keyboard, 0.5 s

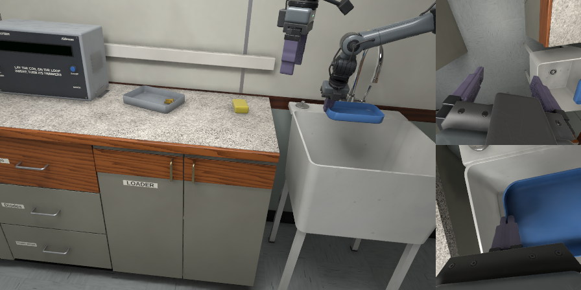R 488 466 1181, 3 94 34, 100 -1 -6, 2. L 186 177 716, 0 100 0, 40 0 92, 94. Base. Camera 1417, 3 50 87, 100 -6 0

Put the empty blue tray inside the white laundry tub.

R> d49 f78 s57 x2
